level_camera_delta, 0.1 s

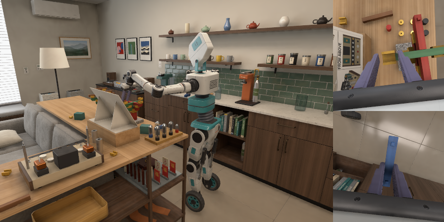R 259 522 2482, 0 100 0, -81 0 59, 19. L -364 429 1787, -32 91 25, 62 0 79, 46. Base. Camera 661, 0 28 96, 100 0 0

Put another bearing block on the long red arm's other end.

R500500500500500500489 L513468502500500500500 B500500500
